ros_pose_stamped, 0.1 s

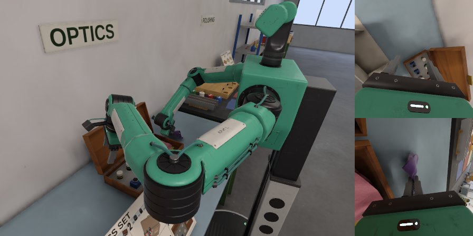R 516 -251 67, -9 -67 -73, -12 -73 68, 4. L 550 365 332, 31 0 -95, 68 -70 22, 74. Base. Camera 142 883 829, 25 -84 -48, -95 -32 6
right_pose: {position: {x: 0.5157, y: -0.2513, z: 0.0667}, orientation: {x: 0.929, y: -0.070, z: -0.021, w: 0.364}}
right_gripper: {position: 0.0040}
left_pose: {position: {x: 0.5504, y: 0.3654, z: 0.3322}, orientation: {x: 0.911, y: 0.381, z: 0.144, w: 0.063}}
left_gripper: {position: 0.0743}
base: {forward: 0.0000, left: 0.0000, turn_left: 0.000}

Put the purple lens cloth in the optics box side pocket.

right_pose: {position: {x: 0.5177, y: -0.2355, z: 0.0711}, orientation: {x: 0.930, y: -0.070, z: -0.022, w: 0.360}}
right_gripper: {position: 0.0000}
left_pose: {position: {x: 0.5506, y: 0.3658, z: 0.3319}, orientation: {x: 0.911, y: 0.381, z: 0.144, w: 0.063}}
base: {forward: 0.0002, left: 0.0001, turn_left: 0.000}
